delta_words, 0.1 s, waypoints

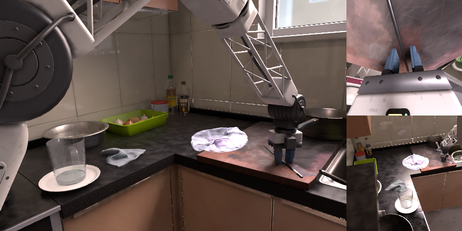R 371 375 841, 0 100 0, 100 0 6, 28. Camera 413, -1 23 97, 100 5 0

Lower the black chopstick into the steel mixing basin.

R up 1 tipaway 0 close 28
